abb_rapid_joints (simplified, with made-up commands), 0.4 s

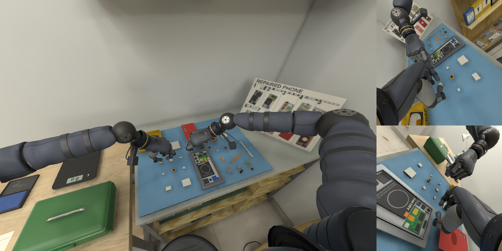R joints 86 55 -109 102 129 -35 -80, 494 -142 939, 20 19 -96, -9 98 17, 7, tips 17 31 106, 18 63 108, 6 43 74, -10 40 65, -22 40 58. L joints 83 35 -96 107 93 -47 -18, 452 8 969, 0 0 -100, -7 100 0, 4, tips 17 -33 107, 18 -61 108, 6 -43 74, -10 -41 66, -21 -39 59. Torso joints 741. Base. Camera 131 -20 1459, 71 -18 -68, -24 -97 0
T_ROB_R: MoveAbsJ [86.4,55.2,-108.6,102.3,128.7,-35.1,-79.8], v10, fine, tool0;
T_ROB_R: g_MoveTo 7.1;
T_ROB_R: Set_thumb [17.4,30.9,106.4];
T_ROB_R: Set_index [18.1,62.5,107.7];
T_ROB_R: Set_middle [6.5,43.4,74.0];
T_ROB_R: Set_ring [-9.7,39.8,64.7];
T_ROB_R: Set_little [-21.6,39.6,58.4];
T_ROB_L: MoveAbsJ [83.3,35.5,-95.7,107.3,92.7,-46.9,-18.2], v10, fine, tool0;
T_ROB_L: g_MoveTo 4.1;
T_ROB_L: Set_thumb [17.2,-32.9,106.6];
T_ROB_L: Set_index [18.0,-61.0,107.8];
T_ROB_L: Set_middle [5.8,-43.1,73.7];
T_ROB_L: Set_ring [-9.6,-40.7,65.7];
T_ROB_L: Set_little [-21.1,-38.7,59.3];
Set_torso [741.5];
Set_base [0.0,0.0,0.0];

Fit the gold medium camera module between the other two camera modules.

T_ROB_R: MoveAbsJ [91.5,55.8,-112.2,102.9,128.7,-34.8,-74.9], v60, fine, tool0;
T_ROB_R: g_MoveTo 6.7;
T_ROB_R: Set_thumb [17.3,31.4,106.5];
T_ROB_R: Set_index [18.1,62.1,107.7];
T_ROB_R: Set_middle [6.5,43.6,73.7];
T_ROB_R: Set_ring [-9.8,39.7,66.1];
T_ROB_R: Set_little [-20.9,39.3,59.8];
T_ROB_L: MoveAbsJ [83.6,34.7,-95.6,108.2,91.9,-46.6,-16.0], v10, fine, tool0;
T_ROB_L: g_MoveTo 5.5;
T_ROB_L: Set_thumb [17.2,-31.9,106.6];
T_ROB_L: Set_index [17.9,-61.4,107.7];
T_ROB_L: Set_middle [5.7,-43.2,74.0];
T_ROB_L: Set_ring [-9.7,-40.7,65.8];
T_ROB_L: Set_little [-21.7,-39.3,59.3];
Set_torso [740.3];
